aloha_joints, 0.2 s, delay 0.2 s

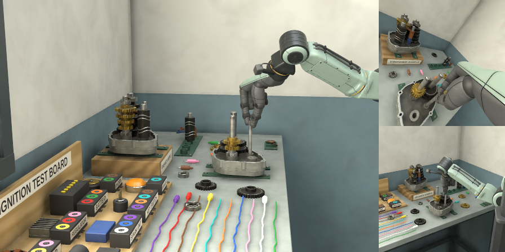R joints -75 6 111 -44 -103 67, 334 387 156, 11 1 -99, 98 -14 11, 0, tips 20 44 148, 22 66 150, 8 54 76, -14 52 68. Torso joints 789. Base. Camera -765 1435 457, 78 -59 -21, -60 -80 0
[-1.304, 0.097, 1.934, -0.773, -1.805, 1.178, 0.00, 0.020, 0.044, 0.148, 0.022, 0.066, 0.150, 0.008, 0.054, 0.076, -0.014, 0.052, 0.068, 0.789, 0.000, 0.000, 0.000]

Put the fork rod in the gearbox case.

[-1.302, 0.103, 1.932, -0.772, -1.811, 1.170, 0.00, 0.020, 0.043, 0.148, 0.022, 0.065, 0.150, 0.008, 0.054, 0.075, -0.014, 0.052, 0.068, 0.788, 0.000, 0.000, 0.000]
